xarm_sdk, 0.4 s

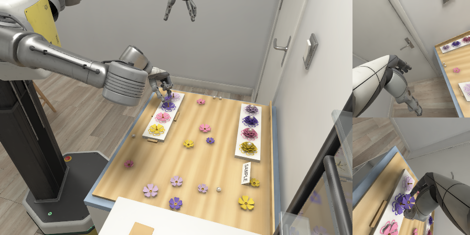R 566 -48 75, 37 -42 -83, 59 80 -14, 26, tips 14 20 134, 16 76 135, 7 47 76, -11 44 68. L 643 190 335, 0 0 -100, -100 0 0, 104, tips 9 10 133, 25 -112 135, 6 -113 135, -11 -113 131. Base. Camera 524 -952 702, 8 77 -64, 100 -9 1
right.set_servo_cartesian([566.1, -48.0, 74.8, -170.1, 33.1, 149.1])
right.set_gripper_position(210)
right.move_thumb(13.5, 19.8, 134.0)
right.move_index(16.5, 76.4, 135.1)
right.move_middle(6.6, 46.8, 76.5)
right.move_ring(-10.8, 43.7, 68.5)
left.set_servo_cartesian([642.6, 190.5, 335.5, 179.9, 0.0, -90.0])
left.set_gripper_position(850)
left.move_thumb(8.8, 9.9, 133.1)
left.move_index(24.9, -112.5, 134.8)
left.move_middle(6.5, -112.5, 135.3)
left.move_ring(-11.4, -113.3, 131.3)
base.move(0.0, 0.0, 0.0)

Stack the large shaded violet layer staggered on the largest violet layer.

right.set_servo_cartesian([569.5, -52.9, 76.6, -175.3, 20.1, 143.9])
right.set_gripper_position(178)
right.move_thumb(13.4, 21.9, 133.7)
right.move_index(16.6, 73.8, 134.7)
right.move_middle(6.6, 46.8, 76.7)
right.move_ring(-10.8, 43.7, 69.0)
left.set_servo_cartesian([642.6, 190.2, 335.5, 179.9, 0.1, -90.0])
base.move(0.0, 0.1, 0.0)
